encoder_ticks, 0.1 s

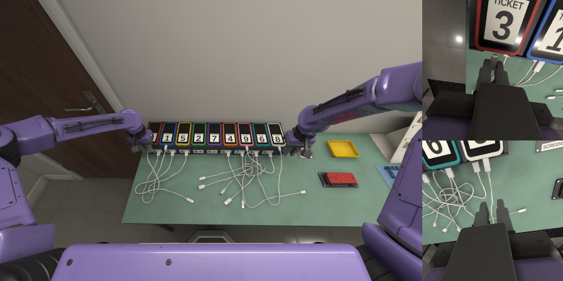R joints 137 14 -6 107 -4 -35 7, 472 -335 952, 0 0 -100, -2 -100 0, 18. L joints 102 48 47 89 -60 -68 53, 524 304 892, -2 0 -100, -1 -100 0, 11. Torso joints 836. Base. Head 0 55. Camera 122 0 1541, 57 0 -82, 0 -100 0
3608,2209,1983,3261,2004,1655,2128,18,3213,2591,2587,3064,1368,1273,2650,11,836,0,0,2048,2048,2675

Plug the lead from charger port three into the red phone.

3608,2208,1983,3261,2005,1655,2128,18,3205,2573,2591,3036,1384,1264,2641,0,836,0,0,2048,2048,2675
